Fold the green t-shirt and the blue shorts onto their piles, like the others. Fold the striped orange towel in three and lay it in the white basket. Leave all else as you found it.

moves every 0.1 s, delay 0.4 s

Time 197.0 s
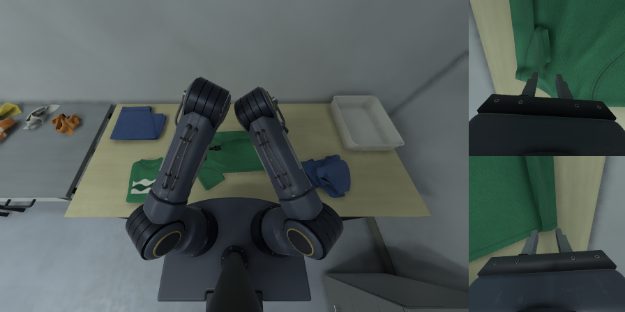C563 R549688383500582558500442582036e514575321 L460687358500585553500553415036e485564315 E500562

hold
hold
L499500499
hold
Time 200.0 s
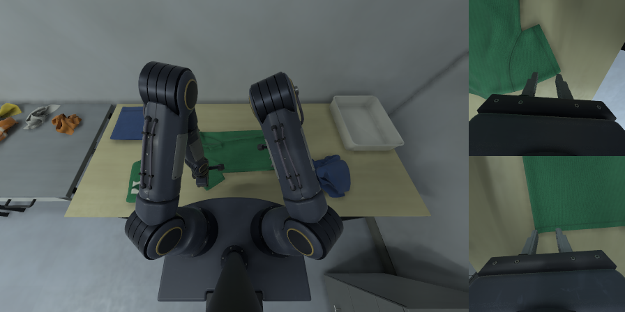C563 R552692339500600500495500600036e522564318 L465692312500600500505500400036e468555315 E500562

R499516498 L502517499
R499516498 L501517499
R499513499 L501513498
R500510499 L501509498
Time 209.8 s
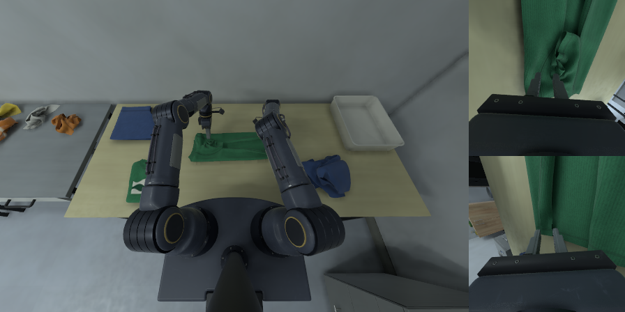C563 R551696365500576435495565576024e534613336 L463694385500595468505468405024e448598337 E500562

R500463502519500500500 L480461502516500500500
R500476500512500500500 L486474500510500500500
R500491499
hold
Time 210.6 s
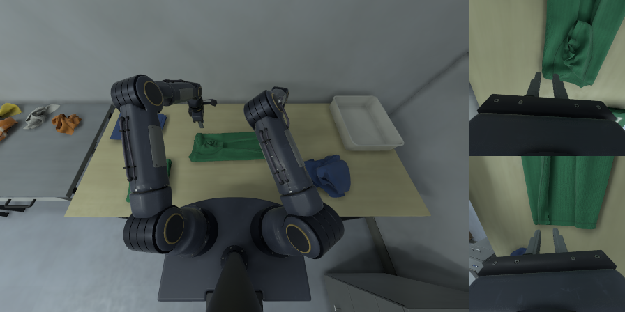C563 R551679370500594466495534594024e522585328 L455676390500600500505500400024e440571327 E500562

R492502505504498505500
R486504508507496507500
R482504511510495509500
R477504515512494511500
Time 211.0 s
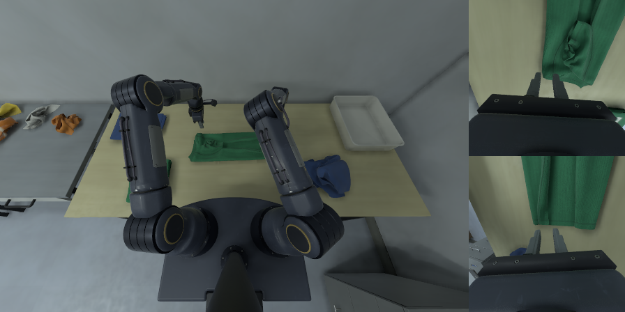C563 R550679371499594467494533594024e522584328 L455676390500600500505500400024e440571327 E500562

R473502518514493513500
R469501520517492513500
R466497523520492513500
R465494524522493512500
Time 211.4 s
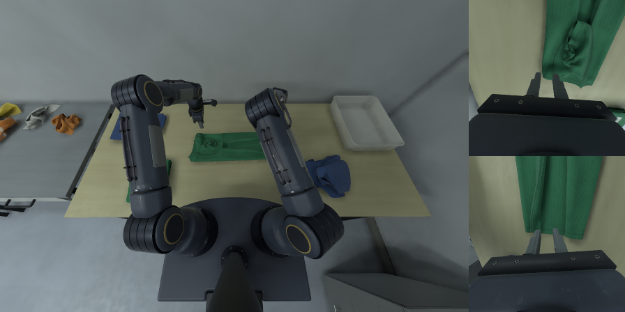C563 R543681376489597479484519597024e523581327 L455676390500600500505500400024e440571327 E500562

R464490526524493511500
R466487526525494509500
R469484525525496506500
R473483523525497503500
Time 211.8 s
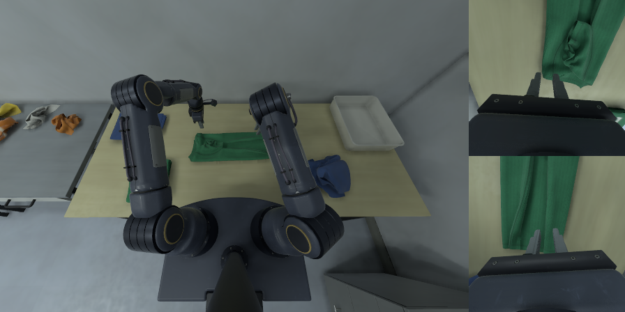C563 R529681385472596503472489595024e525575325 L455676390500600500505500400024e440571327 E500562

R479484520523497499500
R486487517521498495500
R492490514518497491500e515492499
R498495510515497488500e518496502
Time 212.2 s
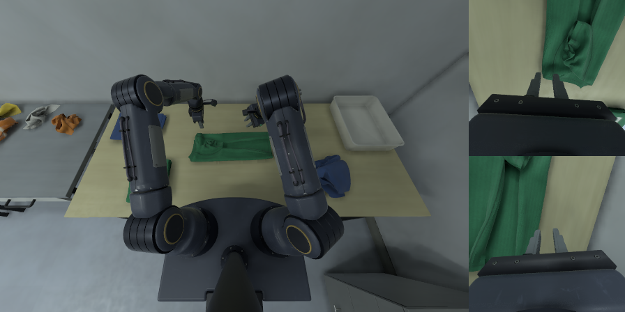C563 R516675396463586534468453582024e528568322 L455676390500600500505500400024e440571327 E500562

R504499508512496485500e519500504
R508503507509495483500e520504507
R511505507506493481500e522508509
R514508506503493480500e524512511
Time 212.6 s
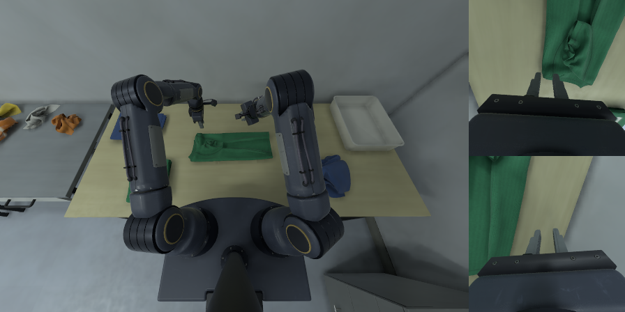C563 R512671403470578554458438567024e534564321 L455676390500600500505500400024e440571327 E500562

R518510504501492480500e527515512
R521509504499491481500e528516512
R522509502496491481500e529518511
R522508500493491482500e529519509
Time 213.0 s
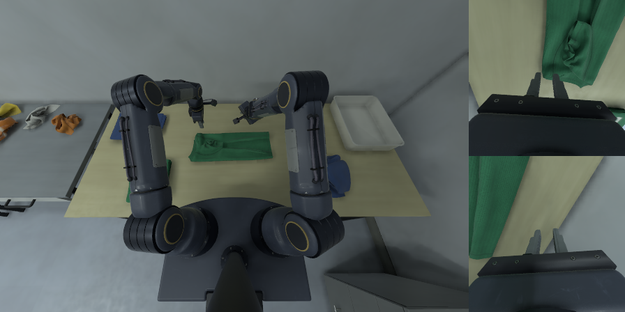C563 R516673406486579559438447557024e543566324 L455676390500600500505500400024e440571327 E500562

R523507496491490484500e529518507
R523505493489489487500e528516505
R522504492488489489500e528517504
R521503490487489490500e527518503 L500499499
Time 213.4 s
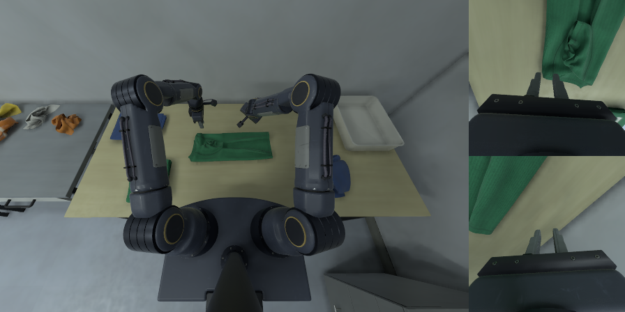C563 R525677407501584554419469550024e555573328 L455676390500600500505500400024e440571327 E500562

R520501488486488492500e526518502
R519499487486487494500e525516500
R517498486487488496500e522515500
R516497485487488498500e521515499
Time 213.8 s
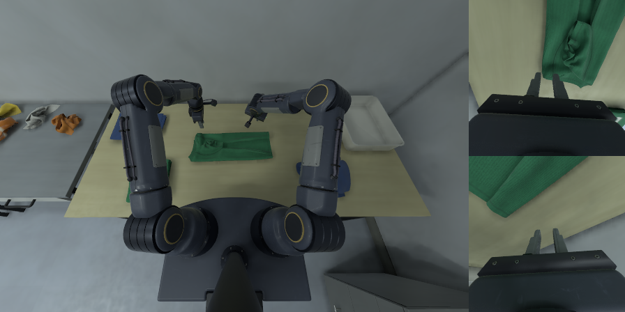C563 R534679404509591540409492540024e566579330 L455676390500600500505500400024e440571327 E500562

R515496487488488500500e519513498
R514496487488488501500e517513498
R512495487489489502500e515512498
R510495488491491502500e514512498
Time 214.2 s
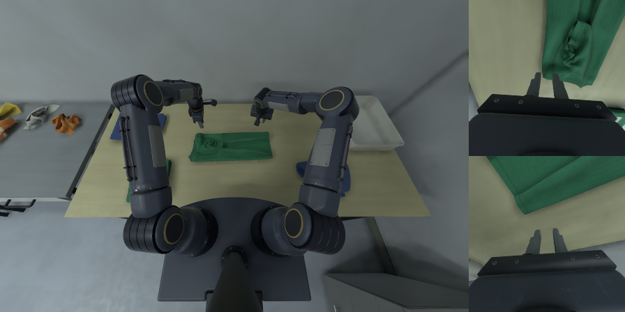C563 R541679399509597523403504523024e576585329 L455676390500600500505500400024e440571327 E500562

R508495490493492502500e511510498
R507495491494492503500e510508498
R506496492495494503500e507507499
R504496494496496502500e504504499
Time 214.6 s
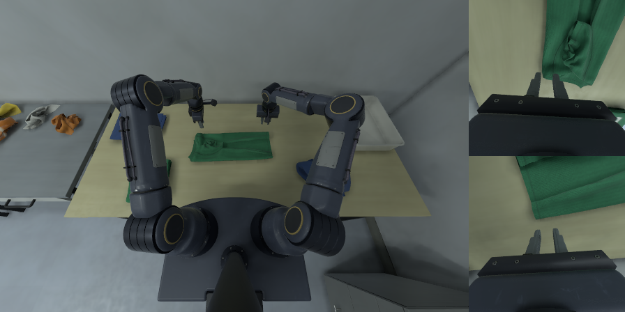C563 R546677394505600509400504507024e583589328 L455676390500600500505500400024e439571327 E500562

R502497496497497501500e502505500
hold
hold
R500500499 L501499493501496500500
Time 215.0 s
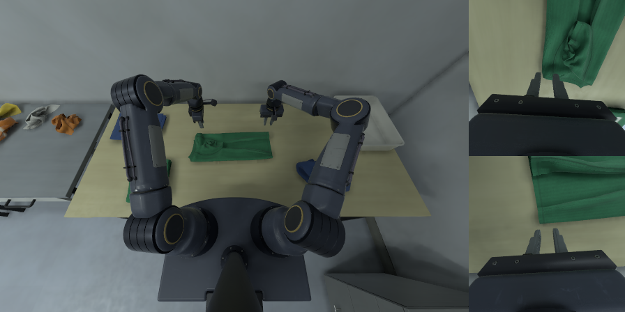C563 R549676391500600501400500498024e587591327 L455676390500600500505500400024e439571327 E500562

R500501498 L503499487502492500500
R500502498 L506499480503488499500
R501503499 L508500476503485499500
R501504499 L510500475503483499500e513482490
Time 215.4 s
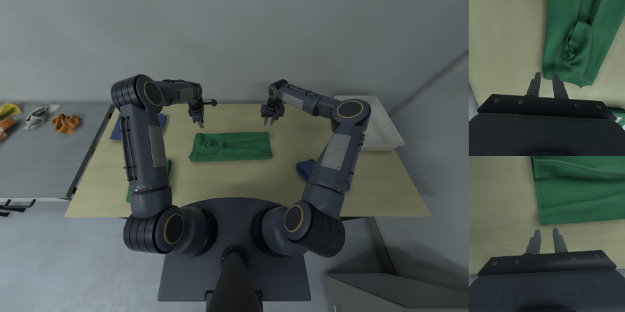C563 R549675391500600500400500496024e587591327 L455676389500600501506500400024e440571327 E500562

R500504499 L513500476503482499500
R500504499 L515500476504482499500
R500504499 L517501476504483498500
R500504499 L517501478504483498500
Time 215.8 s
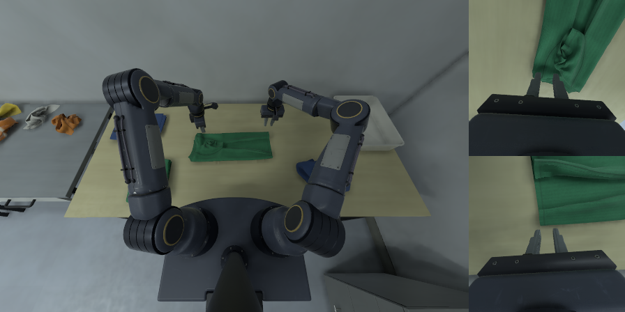C563 R549677391500600500400500497024e587592327 L459676380501600505527505404024e443563323 E500562

R499504499 L518502480503482499500
R500504499 L519501482503483499500
R500504499 L521501483503483498500
R500504499 L525501483503483497500
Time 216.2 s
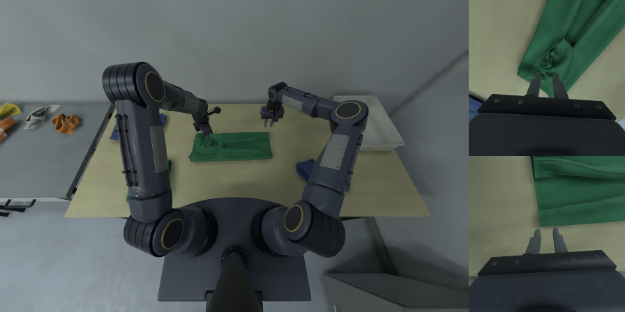C563 R549679391500600500400500497024e587593327 L465677371501599511551509414024e450556318 E500562

R499505499 L532502484503483496500
R500505499 L537503487504483496500
R500505499 L542503488504483497500
R500504499 L545503489503484497500
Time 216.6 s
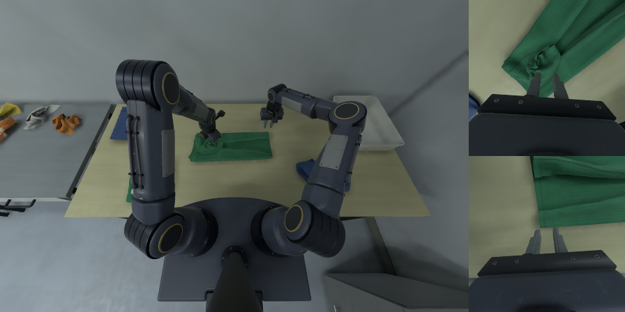C563 R549681391500600500400500497024e587594328 L475677364500599516571511430024e461553314 E500562

R499504499 L546504490503484496500
R499504499 L545504492503484496500
R499505499 L545504494503484496500
R500504499 L544504495504483496500
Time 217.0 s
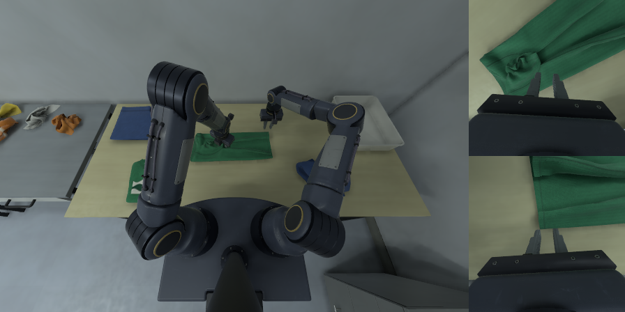C563 R549684391500600500400500496024e587596328 L492679359501598521586510450024e478554309 E500562

R500504499501500500504 L543505496504484496504
R499505499 L541506497503487497500
R498506499500500500508 L543508498502489497508
R499506499 L543509499502491498500
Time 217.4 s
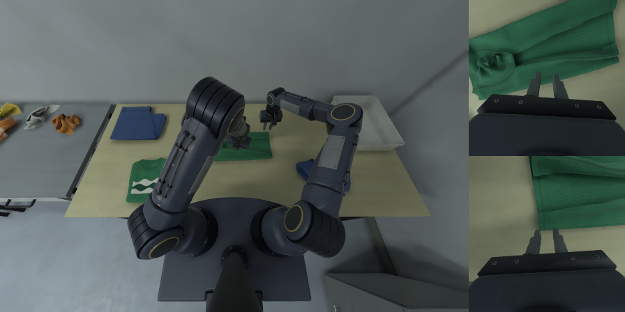C563 R549686391500600500400500497024e586597329 L511681356501597526596506473024e496558301 E500562

R499505499500500500505 L544511499501493497508
R500506499 L545513499501493497500
R499506499500500499503 L542514501502492497503
R499505499 L534513501502493498500
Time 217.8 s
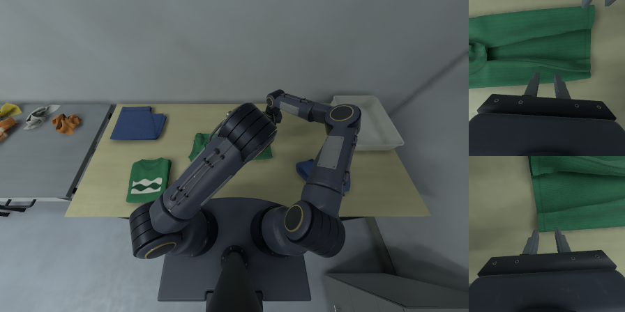C563 R549688391500600500400500497032e586598329 L529684356499596529599504490032e510567293 E500562

R499503499 L524510501501495498500
L512505501
hold
hold
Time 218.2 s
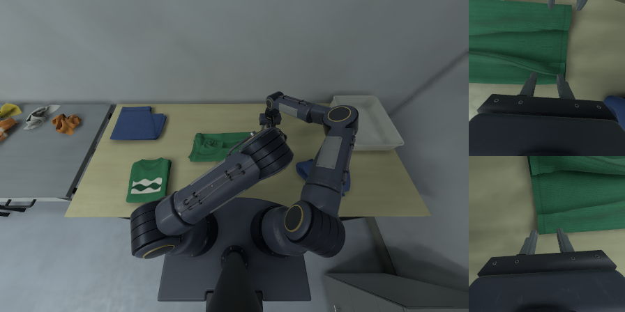C563 R549691391500600500400500496040e585600330 L546690356499595531600500501040e520580289 E500562

hold
hold
hold
L498499500
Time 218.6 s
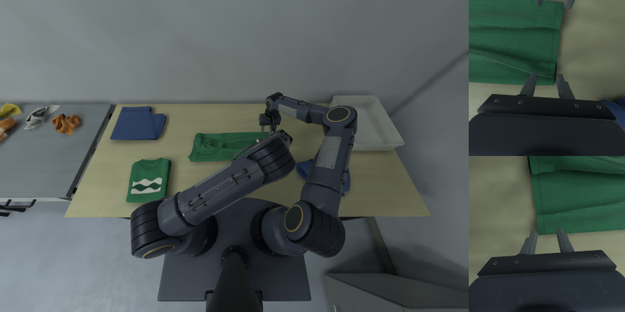C563 R549692391501600500400501496040e585600330 L550692357500595531600499503040e521582288 E500562

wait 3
R499502499 L499502499
R499507499 L498506499
R498512499 L498511498
R498515499 L498514498
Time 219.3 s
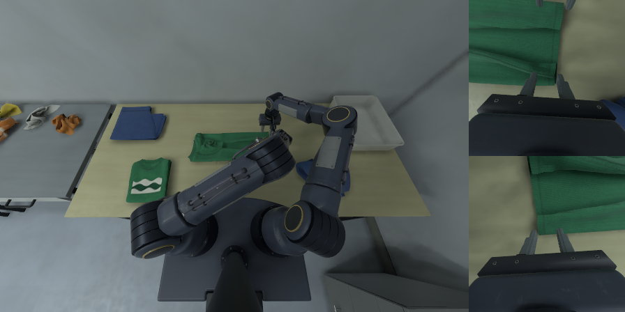C563 R549692391500600500400500496040e585600330 L549692357500595531600499503040e521582289 E500562

R498516499 L498516498
R498516499 L497516498
R498512499 L498512497
R498509498 L498509498
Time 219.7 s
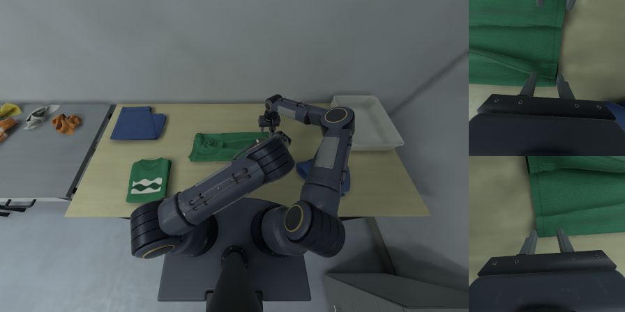C563 R548696391501600500400500496040e584603330 L549696356500595531600499503040e522585289 E500562

R499504499 L499504498
hold
hold
hold
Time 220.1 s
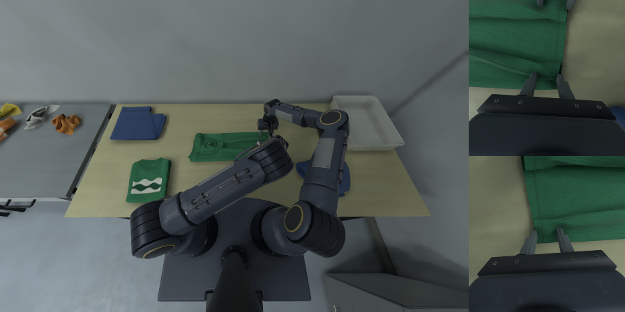C563 R548702391501600500400501496040e583606331 L548701356500595531600499503041e522589290 E500562

R499502499500500501493 L499502499500500500493
Re503507499
hold
R499502499500500500504 L499502499500500500504
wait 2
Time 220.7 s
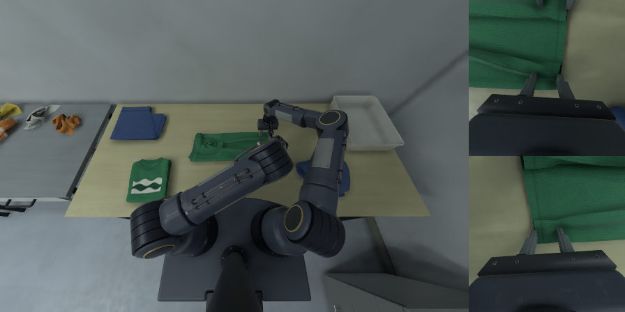C563 R548702391500600500400500497040e584607331 L549701356500595531600499503040e522589291 E500562

R499502498500500500493 L498502498499500500493
hold
R499502499500500500493
L498502499500499501504
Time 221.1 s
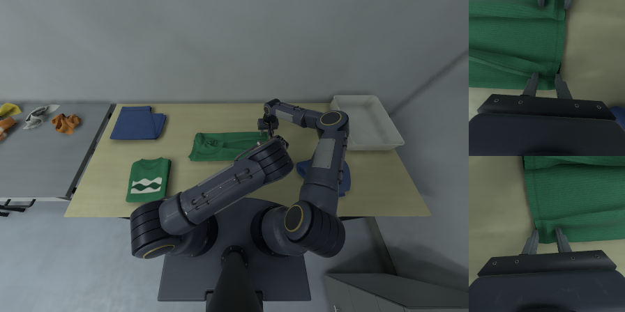C563 R548701391500600500400500497034e584607331 L549701357500595532600499503034e522588290 E500562

hold
L499502499500500500500
hold
R499502498500500500492 L498502499500500500492
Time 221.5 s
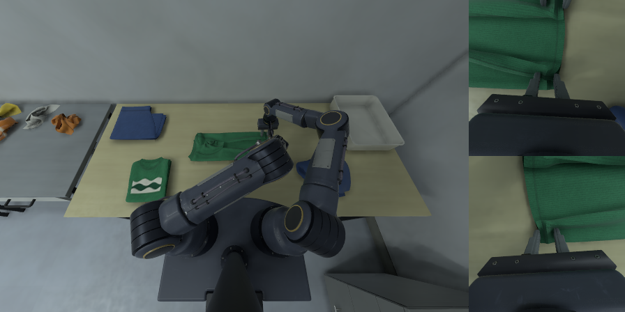C563 R548701391500600500400500497028e584607331 L548701356500595531600499504027e522588291 E500562

hold
hold
hold
hold
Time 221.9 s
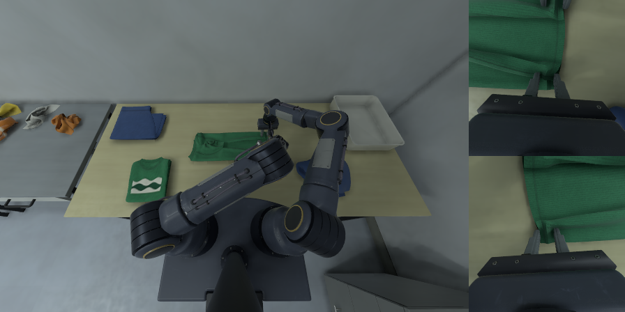C563 R548701391500600500400500497020e584607331 L549701356500595531600499504028e522588290 E500562

hold
R500502499500500500493 L498503498500500501493
hold
L498502498499500500500
R499503498 L498503499499500500500
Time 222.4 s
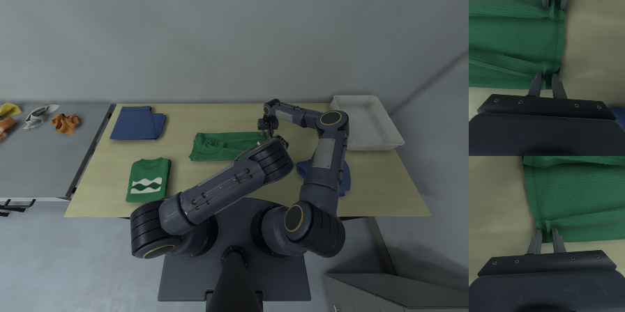C563 R548701391500600500400500496020e584607331 L549701356500595531600498504020e522588290 E500562

R499503498500500500494 L498503499499500500494
hold
hold
hold
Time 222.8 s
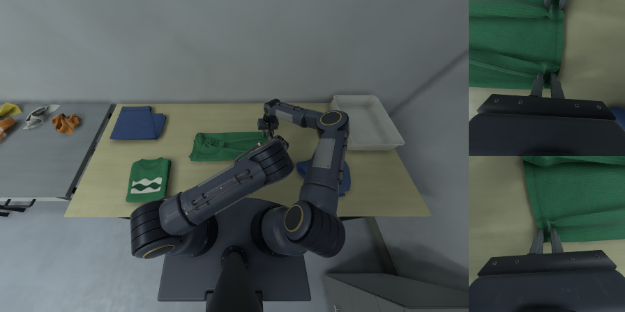C563 R548701391500600500400500496014e584607331 L549701356500595531600498504014e522588291 E500562

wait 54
R498495498 L496495498
R496485498 L494486498
R491473499500500500495 L491474499500500500495
R486464499 L487465498
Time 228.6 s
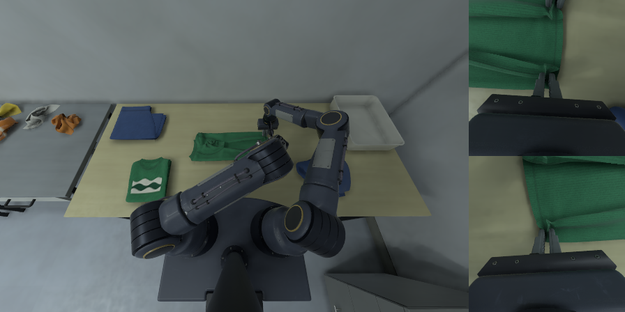C563 R548701391500600500400500496008e584607331 L549701357500595531600498504008e522588291 E500562

R483462498 L483463498
R481463498 L480464499
R479464498 L478465499
R476466498500500499500 L477466499500500499500e484469495
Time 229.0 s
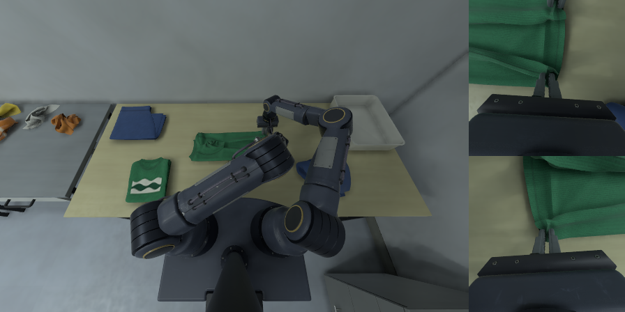C563 R545692390500600500400500496007e583600330 L545691356500595531600498504007e519579289 E500562

R475468498500500498500e485487503 L475468499500500498500
R473469498500500497500e482490504 L473470498500500498500
R471472498500500497500 L471472498500500498500
R469473498500500497500 L469473498500500498500
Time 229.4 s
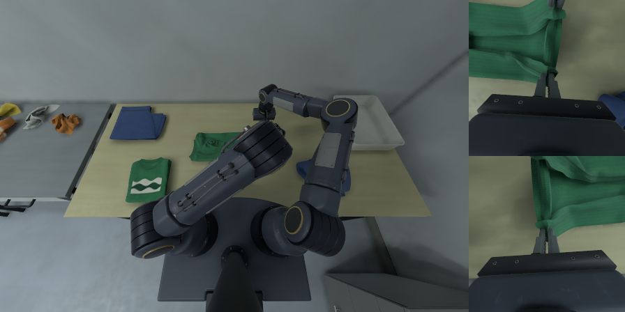C563 R537677390501600500400501496004e579591330 L537677356501595531600498503004e513566287 E500562

R468477498500500497500 L467477498500499497500
R465480497500500497500 L465481498500499497500
R463485497500500495500 L463485498500500495500
R462489498500500493500 L462488497500500494500
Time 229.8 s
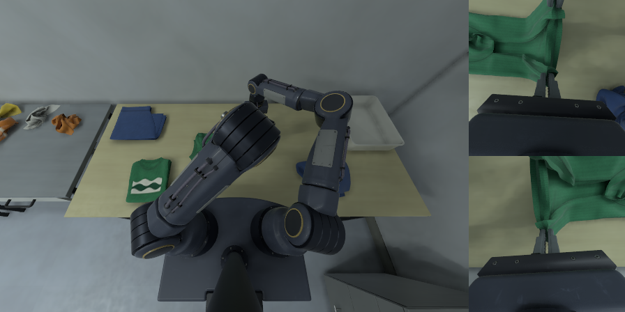C563 R525666390505600500400505496004e571587332 L525666355504595531600495503004e502553286 E500562

R462491498500500493500 L462490497500500493500
R463493497501500493500 L463492498500500493500
R470495498501500494500 L470495498500500494500
R478497498500500495500 L478498498500500495500
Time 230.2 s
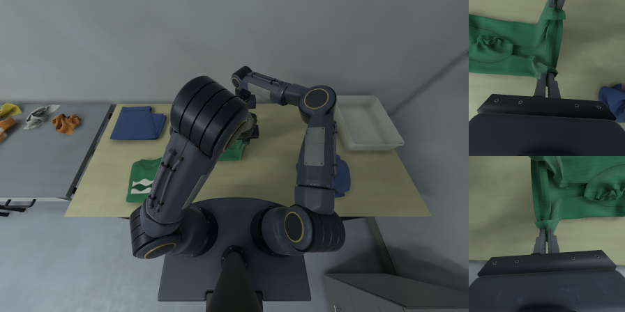C563 R510659389511599500401511496004e557585334 L510659355511594531599488503004e487544289 E500562

R490499498500500497500 L489499498
R496500499
hold
R501499499
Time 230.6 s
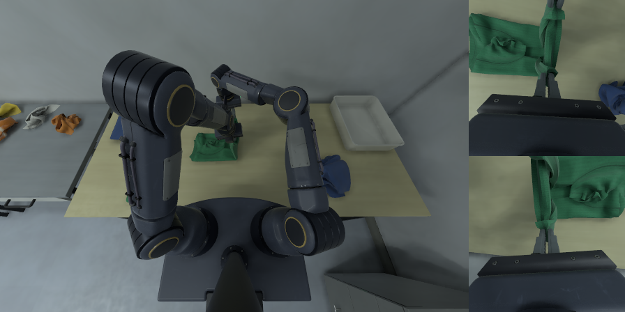C563 R498657389520598500402520497004e541587334 L498657354519593531598479503004e470539293 E500562

hold
hold
L501500499
hold
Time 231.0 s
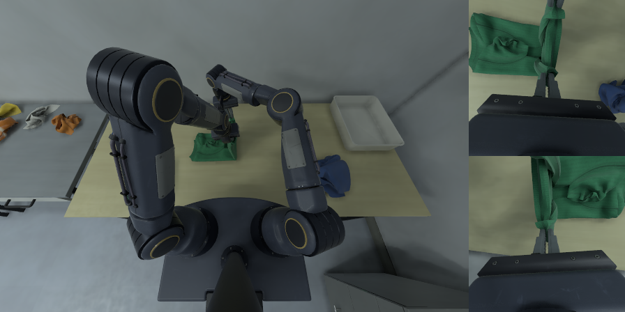C563 R497657389521598500402521496004e539587334 L497657354519593531598479503004e468539294 E500562

hold
L501499499
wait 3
R501499499 L501499499 B500501500
R502499499 L502499499 B500502500
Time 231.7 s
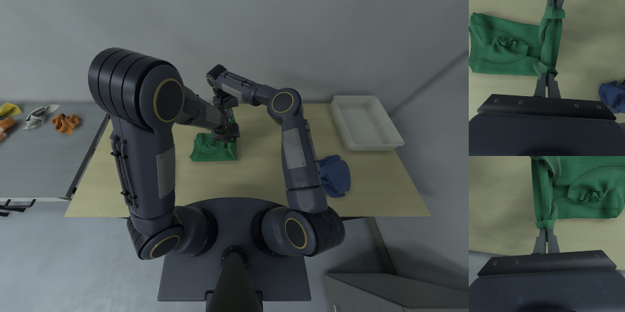C563 R497657389521598500402521496004e539587334 L497657354519593531598479503004e468539294 E500562

R503499498 L503499498 B501503500
R504500498 L504499498 B501504500
R506500498 L505500499 B501505500
R506499498 L506500498 B501506500
R507499498 L507499498 B501507500
